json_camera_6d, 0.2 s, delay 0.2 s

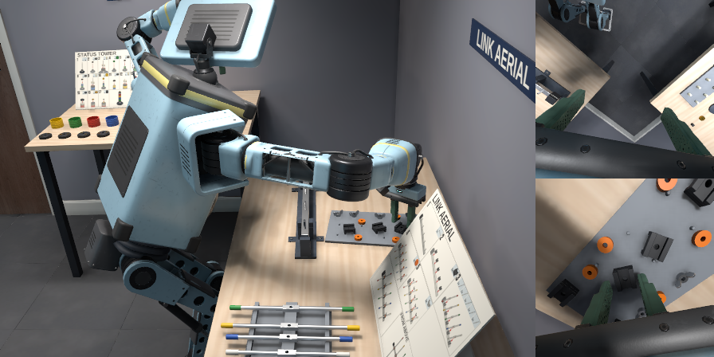R 386 120 1508, 7 89 46, -72 -27 64, 38. L -183 -396 1870, 7 89 46, -43 -39 82, 110. Base. Camera 1628, -7 -89 -46
{"right": {"position": [0.386, 0.120, 1.508], "rotation": [-0.686, 0.380, -0.621, -0.724, -0.268, 0.636], "gripper": 0.038}, "left": {"position": [-0.183, -0.396, 1.870], "rotation": [-0.901, 0.254, -0.353, -0.429, -0.387, 0.816], "gripper": 0.110}, "base": [0.000, 0.000, 0.000]}

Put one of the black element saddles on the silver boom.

{"right": {"position": [0.386, 0.132, 1.514], "rotation": [-0.680, 0.381, -0.626, -0.729, -0.265, 0.631], "gripper": 0.038}, "left": {"position": [-0.182, -0.396, 1.870], "rotation": [-0.901, 0.254, -0.353, -0.429, -0.388, 0.816], "gripper": 0.110}, "base": [0.000, 0.000, 0.000]}
